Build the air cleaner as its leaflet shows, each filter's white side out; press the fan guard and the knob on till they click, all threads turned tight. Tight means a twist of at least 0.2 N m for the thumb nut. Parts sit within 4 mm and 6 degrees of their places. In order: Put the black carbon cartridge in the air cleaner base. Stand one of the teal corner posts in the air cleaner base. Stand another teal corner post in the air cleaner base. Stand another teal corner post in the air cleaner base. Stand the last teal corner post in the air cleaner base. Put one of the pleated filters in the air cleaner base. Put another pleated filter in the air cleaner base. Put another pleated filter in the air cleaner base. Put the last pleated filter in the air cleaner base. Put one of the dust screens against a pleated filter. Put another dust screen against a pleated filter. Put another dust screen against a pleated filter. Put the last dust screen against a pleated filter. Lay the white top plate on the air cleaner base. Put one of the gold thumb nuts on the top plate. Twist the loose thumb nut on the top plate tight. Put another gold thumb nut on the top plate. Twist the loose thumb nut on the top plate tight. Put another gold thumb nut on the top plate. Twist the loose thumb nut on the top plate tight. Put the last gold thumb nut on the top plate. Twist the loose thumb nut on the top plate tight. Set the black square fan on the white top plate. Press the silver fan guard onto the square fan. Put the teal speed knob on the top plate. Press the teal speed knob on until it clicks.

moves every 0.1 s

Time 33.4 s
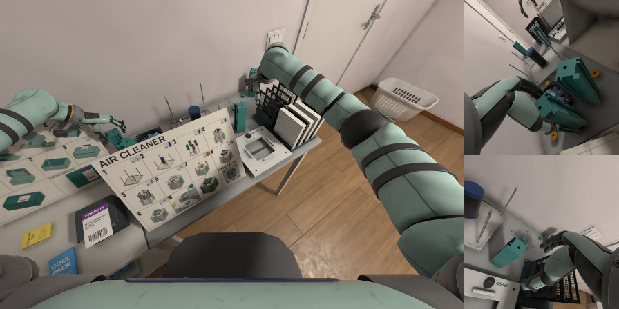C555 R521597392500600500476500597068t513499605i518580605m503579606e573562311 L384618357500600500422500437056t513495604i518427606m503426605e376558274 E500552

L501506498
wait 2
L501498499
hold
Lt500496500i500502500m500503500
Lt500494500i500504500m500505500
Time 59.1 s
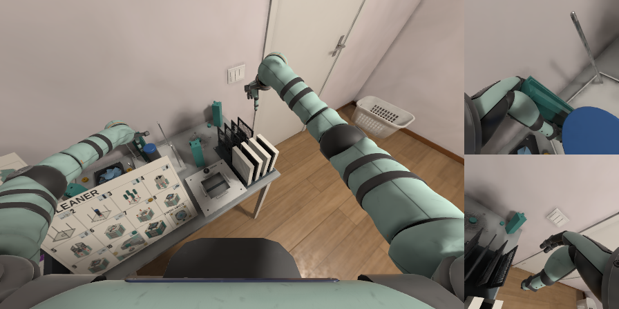C552 R521598398500600500476500597068t513499605i518580605m503579606e565569313 L385647382501600504554502416080t513510603i518411604m503416606e393578290 E500552

Lt500500501i500501501
Lt500498501i500503501
Lt500495502
Lt500485503i500508502m500503500
Lt500474503i500512502m500507500
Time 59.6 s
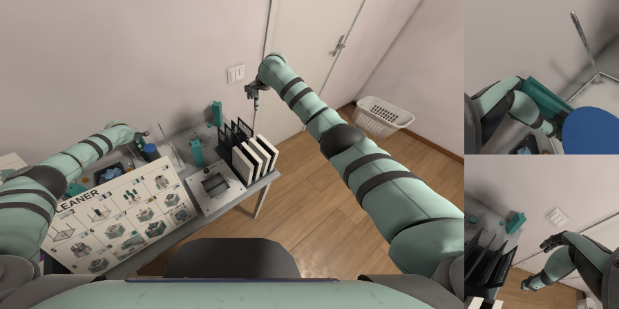C552 R521598398500600500476500597068t513499605i518580605m503579606e565569313 L385647382501600504554502416076t513506605i518417606m503417606e394578290 E500552

L502498498t501466500i500517502m500510500
L502497497t501477500i500511501m500507500
L502496496t500493500i500502500m500501500
L503495496t500502500i500494499m500496500
L503494496t500505500i500491499m500494500
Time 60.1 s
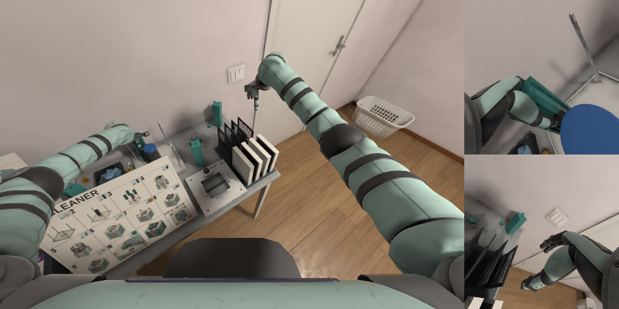C552 R521598398500600500476500597068t513499605i518580605m503579606e565569313 L386647381501600504554502416049t513489606i518430608m503425606e392578289 E500552

L503493495t500506500i500491498m500495500
L503492495t500506500i500493499m500496500
L504491496t500506500i500495499m500497500e496494500
L504489497499501500500i500496499
L504487498498501501500t501498500i500501500m500501500
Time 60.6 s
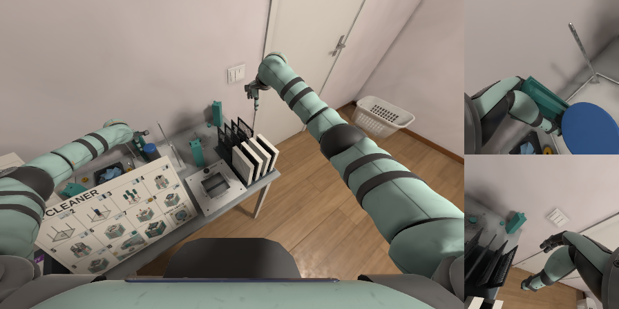C552 R521598398500600500476500597068t513499605i518580605m503579606e565569313 L387643379501600503554502416072t512502606i518417606m503417606e389575287 E500552

L505485500498501501500t501488501i500507501m500503500
L504486500498501501500t501479501i499513502m500507500
L503489500t501480500i500511501
L503492500499501500500t500492500i500502500m500501500
Lt500502500i500495499m500497500
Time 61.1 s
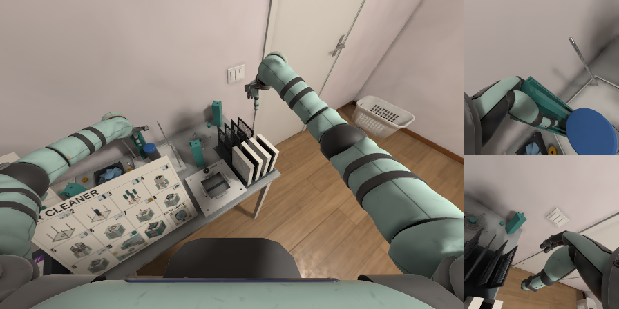C552 R521598398500600500476500597068t513499605i518580605m503579606e565569313 L389638379500600500553500415050t513489606i517429608m503424606e389573288 E500552

Lt500506500i500492499m500496500
Lt500507500i500491498m500496500
Lt500506500i500493499m500497500
Lt500505500i500495499m500497500
Lt501500500m500499500
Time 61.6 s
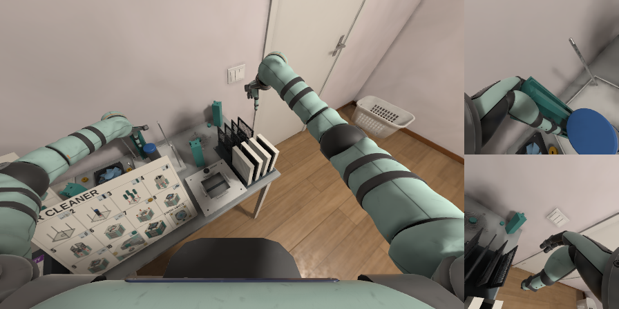C552 R521598398500600500476500597068t513499605i518580605m503579606e565569313 L389638379500600500552500415071t512501606i517418606m503418606e389573288 E500552

Lt501493501i500504501m500501500
Lt501484501i500511502m500505500
Lt501480500i500515502m500507500
Lt500485500i500511501m500505500
Lt500491499i500508500m500503500
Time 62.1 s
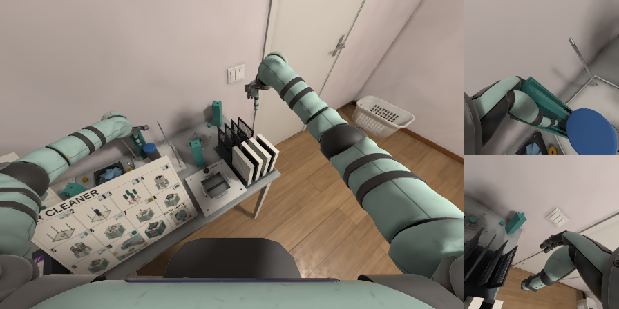C552 R521598398500600500476500597068t513499605i518580605m503579606e565569313 L389638379500600500552500415050t513488606i517428608m503424606e389573288 E500552

Li500503500
hold
Lt500493499i500502499m500504499
Lt501485495i500513496m500513498
Lt501486495i500513496m500513498
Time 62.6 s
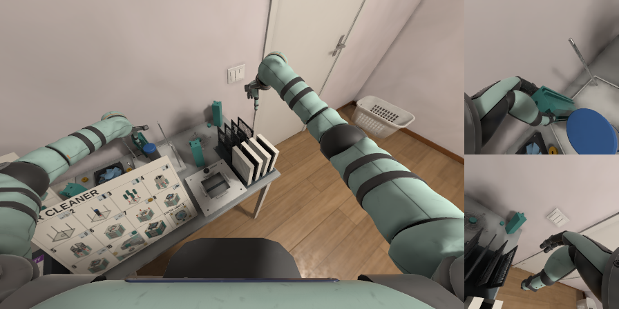C552 R521598398500600500476500597068t513499605i518580605m503579606e565569313 L389638379500600500552500415036t513480605i517433607m503430605e389573288 E500552

R500499498500500501500i500499500 L501496499t501483495i500517496m500515499
R499498497499500502500t500506501i500495501m500498500 L501494499t501482495i500515497m500511499
R496498495499500504500t500501500i500499500m500501500 L501489499t501481495m500509499
R491498493498499508500t500507501i500495501m500498500 L500481500t501481495i500513497
R487497491497499512500t501513500i500492500m500495499 L499473500
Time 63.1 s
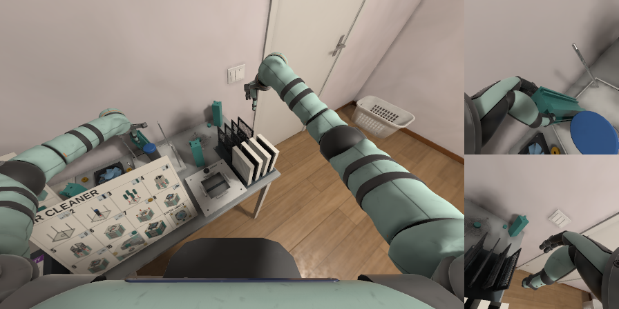C552 R518598396493600498476500597063t513502605i518576606m503579606e565570312 L389634380500600500552500415034t513482604i518436605m503435605e388571288 E500552

R484497490496499514500t500498500i500501500m500499500 L500464500
R482497489495499515500t500495499m500501500 L501458499
R482497489495499516500 L500454499
R482497489496499516500t500497499 L500451499
R482498489496499516500 L501450499
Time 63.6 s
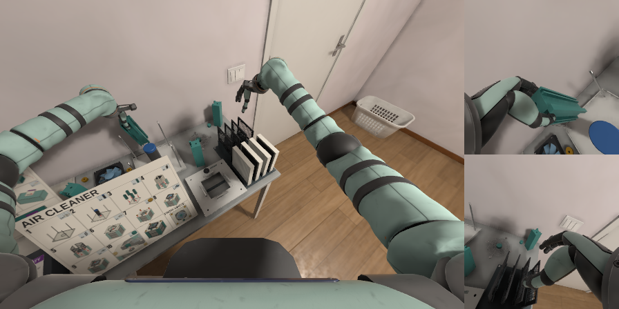C552 R507597391466593489474501596063t513502605i518577606m504578605e564574311 L388612380500600500552500415034t513482604i518436605m503435605e384561287 E500552

R482498489495499516500 L504452498t501481495i499512498e498478503
R481499489495498516500 L510458497500501500500e499480503
R481499489496498515500 L519466496
R482499489495499515500 L531477493501502500500
R482498488495499516500 L540484491501504499500
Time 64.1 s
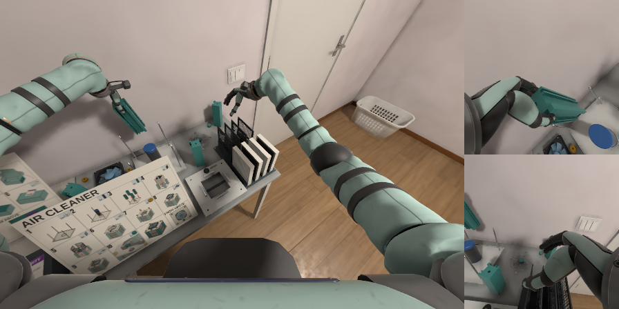C552 R495597386441578480471502596064t513501604i518577606m504578605e561580308 L396592379499600501551501414034t513482604i517436605m503435605e382552287 E500552

R482498489496499516500e497508495 L546489491500505499500
R481499489496499516500e497507496 L549492491500505499500
R481499489495499516500e493509495 L550493490501504499500
R481499489495499516500 L550493489501504500500
R481498489495499515500 L549492490500505500500
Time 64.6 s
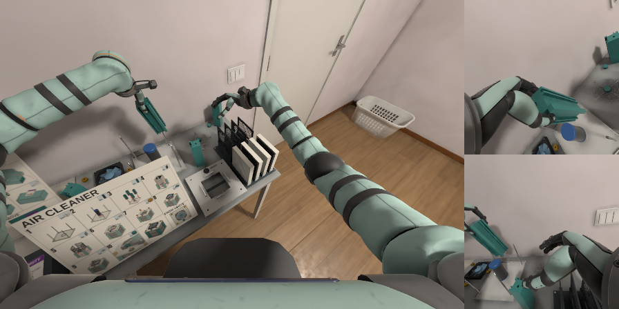C552 R485596381423557473468502595064t513501604i518577606m504578605e558586305 L419589375501600503544502410034t513482604i517436605m503435605e386551292 E500552

R481499488495499515500 L549492490501505499500m501509498
R480499488496499516500 L550493489501504499500
R481499488496499515500 L548492490500504499500
R483499490496499513500 L544493491500504499500
R486499492497499511500 L537495492501504499500
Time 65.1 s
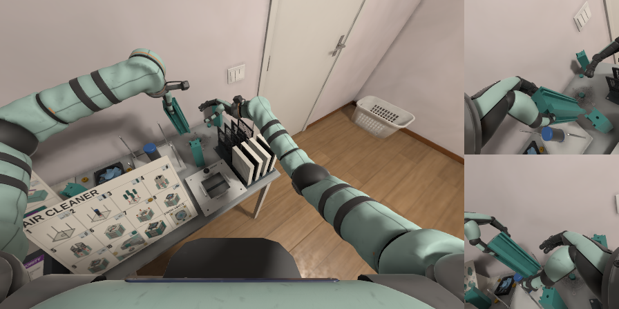C552 R472595375410529467466501594064t513501604i518577606m504578605e550592301 L448585369502600504536503407034t513482604i517436605m503435605e396551301 E500552

R491499494498500508500 L525495494
R496498495499500505500 L514496496500502500500
R499498497 L506497498
R500498498
hold
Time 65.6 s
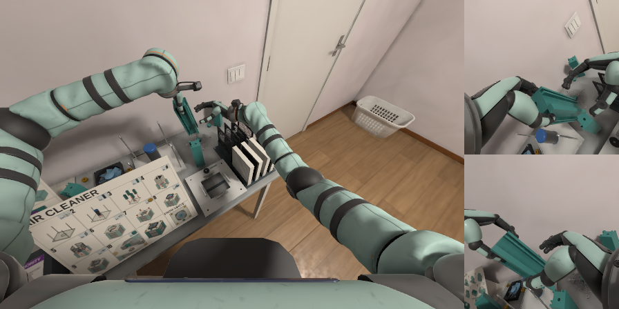C552 R469595373408521466465500594064t513501604i518577606m504578605e548593299 L455584368502600504533503406034t513482604i517436605m503435605e399551303 E500552

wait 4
Lt500481495m500510497
R502499498
hold
hold
Lt502482495i500511498
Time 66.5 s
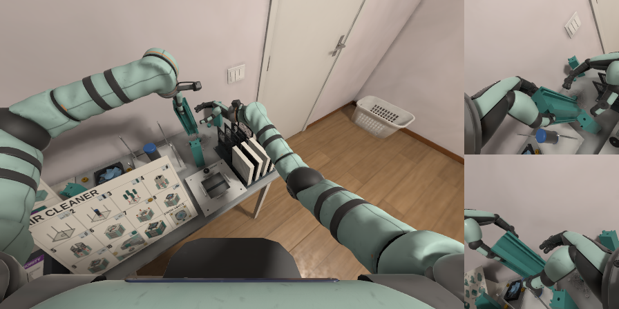C552 R470595373408521466465500594064t513501604i518577606m504578605e548593299 L455585368502600504533503406034t513482604i517436605m503435605e399551303 E500552

hold
Lt501481495
Lt499481495m501509497
Lt498481495
Lt497481495
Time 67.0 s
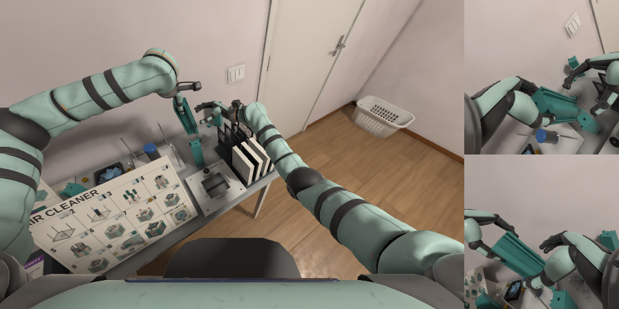C552 R470595373408521466465500594064t513501604i518577606m504578605e548593299 L455584368502600504533503406034t513482604i518436605m504435605e399551303 E500552

hold
hold
hold
R503498500501500497500 L497497499500499500500
R506497502502500494500 L490497500499498500500
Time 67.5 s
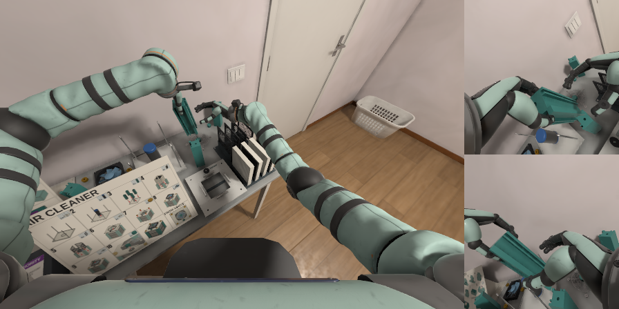C552 R470595373409523466465500594064t513501604i518577606m504578605e548593299 L454584368502600504533503406034t511482604i518436605m504435605e399550303 E500552

R509497505505500489500 L480495501498498500500
R511497507506499485500 L470494502498497500500
R512498507507499484500 L460492503498495501500
R513498508507499483500 L454492503497494501500
R513497508507499483500 L452493503496495501500
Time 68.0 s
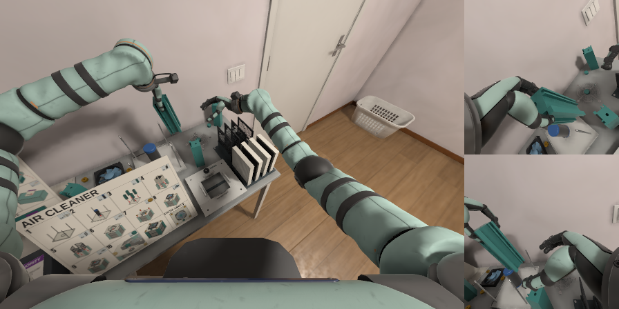C552 R475596377417546469464499593064t513501604i518577606m504578605e553586304 L438582370502600500539499408034t511482604i518436605m504435605e391548297 E500552

R513498507507499483500 L452494504496495501500
R513498507507500483500 L453497504496494501500
R513497508507500483500 L453499504497494501500
R513497508507499483500 L452500504497494501500
R512498507507499483500 L452500503496494501500
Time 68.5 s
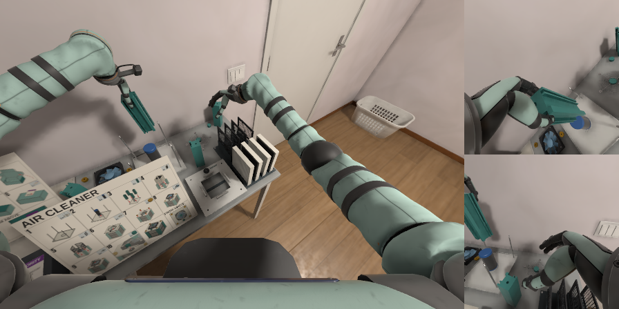C552 R483597383440576477463499593064t513501604i518577606m504578605e555578309 L409582373502600492550492414034t511482604i518436605m504434605e384546290 E500552

R512499507507500483500 L452500503496495501500
R512499507507500483500 L452500504497495501500
R512498507506499483500 L454501504497494501500
R512498507506499483500 L457502503497495501500
R512499507507499483500 L465504502498496502500
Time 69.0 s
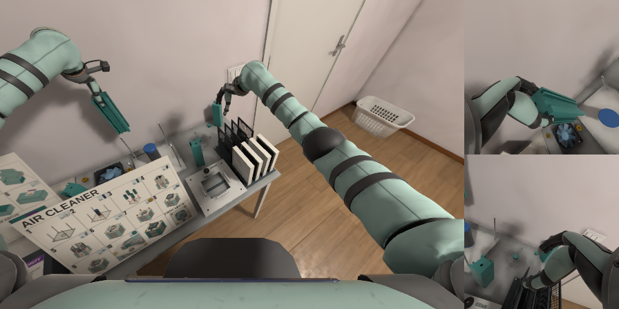C552 R490598388468594487461500592064t513501604i518577606m504578605e554570312 L382583375503599484558486420034t511482604i518436605m504434605e384546289 E500552

R512499507507499483500 L474506502499497502500
R512499507507499483500 L485508501499498501500
R512499506507500484500 L495508500
R509499504505500488500 L500505499
R506498502503500492500 L501502498
